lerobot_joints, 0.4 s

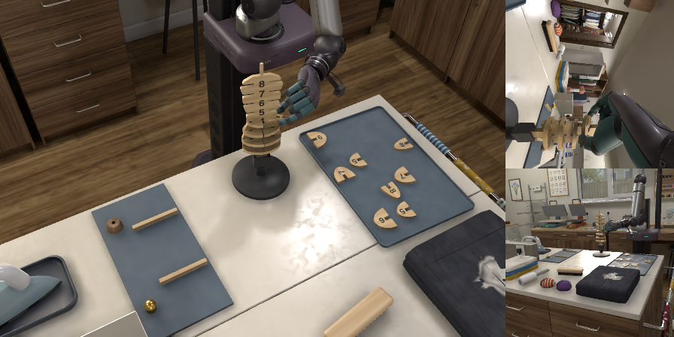R joints -15 23 -12 131 70 -69 -80, 453 -182 1083, -4 -91 -42, 91 -20 37, 23, tips 15 20 124, 15 72 126, 6 44 65, -10 41 58, -22 41 52. Torso joints 714. Base. Camera 1203 -714 1950, -56 34 -75, 51 86 1
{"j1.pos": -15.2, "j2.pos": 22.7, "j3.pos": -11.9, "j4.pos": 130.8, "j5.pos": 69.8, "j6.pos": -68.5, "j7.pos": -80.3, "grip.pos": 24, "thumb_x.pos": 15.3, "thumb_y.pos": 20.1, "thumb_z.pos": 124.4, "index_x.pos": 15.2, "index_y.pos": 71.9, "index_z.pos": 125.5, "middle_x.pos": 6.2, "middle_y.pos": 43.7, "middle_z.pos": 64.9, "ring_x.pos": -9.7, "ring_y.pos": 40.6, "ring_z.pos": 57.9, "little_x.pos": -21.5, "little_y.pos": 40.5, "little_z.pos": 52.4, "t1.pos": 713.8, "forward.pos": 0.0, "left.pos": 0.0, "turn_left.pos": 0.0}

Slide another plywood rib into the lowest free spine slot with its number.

{"j1.pos": -14.6, "j2.pos": 22.1, "j3.pos": -11.9, "j4.pos": 129.5, "j5.pos": 70.9, "j6.pos": -66.0, "j7.pos": -84.1, "grip.pos": 8, "thumb_x.pos": 16.3, "thumb_y.pos": 31.9, "thumb_z.pos": 122.4, "index_x.pos": 16.4, "index_y.pos": 60.2, "index_z.pos": 123.4, "middle_x.pos": 6.2, "middle_y.pos": 44.7, "middle_z.pos": 62.9, "ring_x.pos": -9.7, "ring_y.pos": 41.6, "ring_z.pos": 56.9, "little_x.pos": -21.2, "little_y.pos": 40.7, "little_z.pos": 52.1, "t1.pos": 713.8, "forward.pos": -0.1, "left.pos": -0.2, "turn_left.pos": 0.0}
